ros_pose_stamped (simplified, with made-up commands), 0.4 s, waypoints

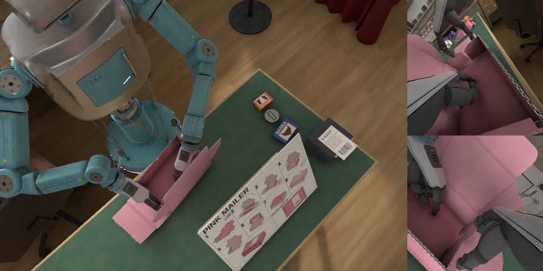R 525 -183 876, 7 2 -100, 97 22 8, 80, tips 15 -1 125, 21 95 125, 4 94 125. L 517 1 816, -4 8 -100, -38 92 9, 0, tips 32 -78 95, 29 -111 120, 5 -41 64. Base. Camera 876 -110 1949, -33 20 -92, 68 73 -9
right_pose: {position: {x: 0.5251, y: -0.1831, z: 0.8762}, orientation: {x: 0.624, y: 0.781, z: 0.031, w: 0.022}}
right_gripper: {position: 0.0805}
right_thumb: {thumb_x: 0.0152, thumb_y: -0.0010, thumb_z: 0.1249}
right_index: {index_x: 0.0213, index_y: 0.0946, index_z: 0.1254}
right_middle: {middle_x: 0.0042, middle_y: 0.0944, middle_z: 0.1252}
left_pose: {position: {x: 0.5170, y: 0.0009, z: 0.8156}, orientation: {x: 0.196, y: -0.980, z: -0.042, w: 0.010}}
left_gripper: {position: 0.0000}
left_thumb: {thumb_x: 0.0325, thumb_y: -0.0779, thumb_z: 0.0946}
left_index: {index_x: 0.0286, index_y: -0.1115, index_z: 0.1203}
left_middle: {middle_x: 0.0052, middle_y: -0.0406, middle_z: 0.0638}
base: {forward: 0.0000, left: 0.0000, turn_left: 0.000}

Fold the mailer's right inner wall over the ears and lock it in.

right_pose: {position: {x: 0.5268, y: -0.1929, z: 0.9142}, orientation: {x: 0.623, y: 0.780, z: 0.053, w: 0.025}}
right_gripper: {position: 0.0832}
right_thumb: {thumb_x: 0.0153, thumb_y: -0.0023, thumb_z: 0.1249}
right_index: {index_x: 0.0214, index_y: 0.0953, index_z: 0.1253}
right_middle: {middle_x: 0.0044, middle_y: 0.0952, middle_z: 0.1252}
left_pose: {position: {x: 0.5152, y: 0.0026, z: 0.8065}, orientation: {x: 0.197, y: -0.978, z: -0.063, w: 0.012}}
left_thumb: {thumb_x: 0.0327, thumb_y: -0.0776, thumb_z: 0.0949}
left_index: {index_x: 0.0279, index_y: -0.1084, index_z: 0.1224}
left_middle: {middle_x: 0.0060, middle_y: -0.0401, middle_z: 0.0639}
base: {forward: -0.0003, left: 0.0000, turn_left: 0.000}
